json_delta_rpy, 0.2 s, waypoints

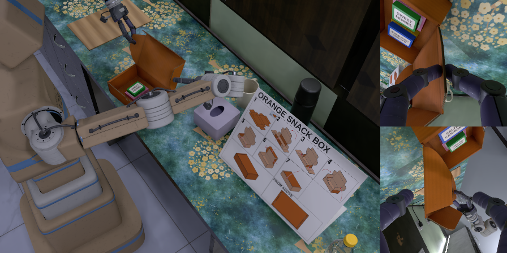R 527 -151 985, -25 82 -52, -85 7 52, 72, tips 0 -45 146, 0 44 147. L 476 170 955, 16 -62 -77, 66 65 -39, 0, tips 0 6 145, 0 -8 146. Base. Camera 49 -988 2006, 30 52 -80, 86 -51 0

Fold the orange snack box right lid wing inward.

{"right": {"position": {"x": -0.1, "y": 0.0, "z": 0.0}, "thumb": {"thumb_x": 0.0, "thumb_y": -0.8, "thumb_z": -0.2}, "index": {"index_x": 0.0, "index_y": -0.1, "index_z": 0.1}}, "left": {"position": {"x": 10.1, "y": -1.0, "z": -0.5}, "rotation": {"roll": -0.2, "pitch": -0.2, "yaw": -3.2}, "thumb": {"thumb_x": 0.0, "thumb_y": -16.6, "thumb_z": -8.9}, "index": {"index_x": 0.0, "index_y": 25.8, "index_z": -15.0}}}
